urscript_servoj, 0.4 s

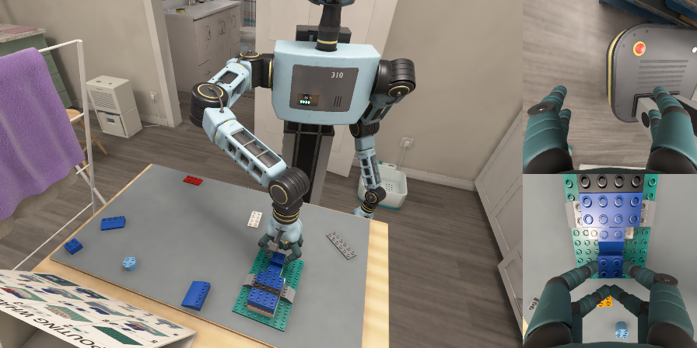R joints 90 21 -105 74 -87 75 -22, 540 -95 887, 2 0 -100, -27 -96 0, 25, tips 19 -20 130, 19 21 130, -19 5 126, -19 -5 126. L joints -34 -7 24 68 -154 42 -134, 58 268 468, 0 -18 -98, 0 -98 18, 112, tips 19 66 131, 19 -66 131, -19 -66 131, -19 66 131. Torso joints 702. Base. Camera 990 -122 1499, -78 -5 -62, -9 100 3
servoj([1.5688, 0.3710, -1.8394, 1.2912, -1.5133, 1.3042, -0.3856]) # right
rq_move(199) # right
set_thumb([0.019, -0.020, 0.130]) # right
set_index([0.019, 0.021, 0.130]) # right
set_middle([-0.019, 0.005, 0.126]) # right
set_ring([-0.019, -0.005, 0.126]) # right
servoj([-0.5987, -0.1189, 0.4129, 1.1944, -2.6838, 0.7266, -2.3453]) # left
rq_move(0) # left
set_thumb([0.019, 0.066, 0.131]) # left
set_index([0.019, -0.066, 0.131]) # left
set_middle([-0.019, -0.066, 0.131]) # left
set_ring([-0.019, 0.066, 0.131]) # left
set_torso([0.702])
set_base([0.000, 0.000, 0.0000])

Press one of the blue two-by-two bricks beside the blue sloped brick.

servoj([1.5507, 0.3641, -1.8420, 1.2691, -1.5073, 1.2979, -0.4022]) # right
rq_move(233) # right
set_thumb([0.019, 0.002, 0.122]) # right
set_index([0.019, -0.012, 0.115]) # right
set_middle([-0.019, -0.010, 0.117]) # right
set_ring([-0.019, 0.010, 0.117]) # right
servoj([-0.6014, -0.1208, 0.4130, 1.2024, -2.6884, 0.7320, -2.3409]) # left
set_torso([0.701])
set_base([0.000, 0.000, 0.0002])
